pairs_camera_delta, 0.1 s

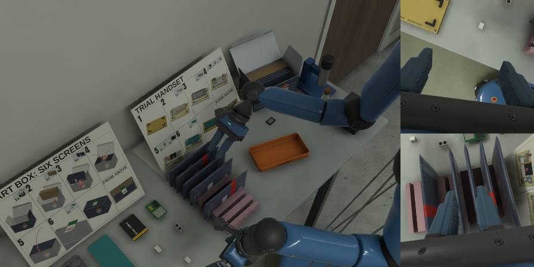R 50 56 1492, -50 80 33, -66 -60 46, 28. L 54 322 1218, -45 42 79, 56 -56 61, 94. Base. Camera 1390, 0 -61 -79

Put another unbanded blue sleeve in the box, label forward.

R: position x=-24 y=+39 z=-22 rotation rx=-0.1 ry=-0.8 rz=-0.7 | L: position x=+0 y=+0 z=+0 | base forward=+0 left=+0 turn_left=+0.0
